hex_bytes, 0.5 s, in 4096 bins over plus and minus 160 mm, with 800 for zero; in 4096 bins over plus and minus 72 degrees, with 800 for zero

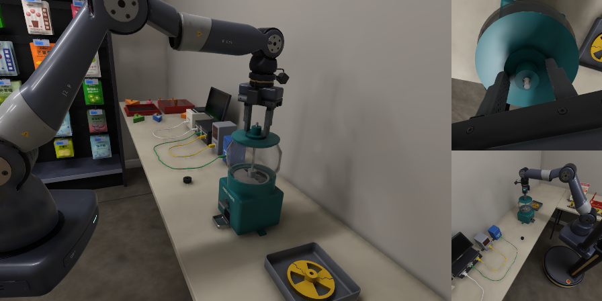R 99 220 693, 0 100 0, 82 0 -57, 50. Camera 518, 2 39 92, 100 -5 0

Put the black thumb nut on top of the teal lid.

80C7CC65E8017FD7F28B5
